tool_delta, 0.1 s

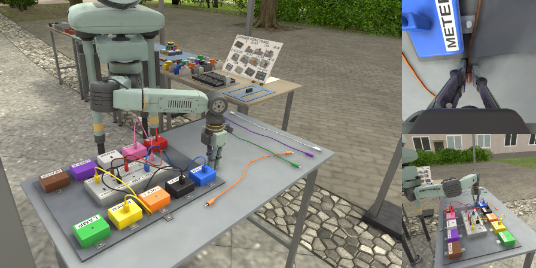R 62 608 929, -1 100 0, -60 0 80, 12. Base. Camera 628, 2 46 89, 100 -3 0

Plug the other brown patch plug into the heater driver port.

R500500492500500500498 B500500500
